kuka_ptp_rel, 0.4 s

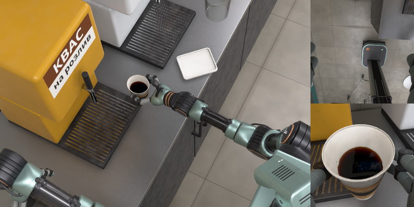R joints 15 14 74 6 -22 98, 713 -368 130, 92 -11 -38, -12 -99 0, 67, tips 0 -46 146, 12 39 147, -12 37 147. L joints 112 0 3 0 -115 90, 658 237 569, 0 0 -100, 0 -100 0, 126, tips 0 75 145, 12 -74 147, -12 -74 147. Torso joints 877. Camera 103 391 1915, 26 -36 -89, -88 -47 -7

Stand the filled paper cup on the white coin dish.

R: PTP_REL {A1 -5.16, A2 7.56, A3 3.89, A4 -5.98, A5 -0.68, A6 14.86}
R: GRIP(51.7)
R: SET_index({index_x 0.0, index_y -0.9, index_z -0.1})
L: PTP_REL {A1 -0.13, A2 0.02, A3 0.21, A4 0.00, A5 -0.09, A6 -0.02}
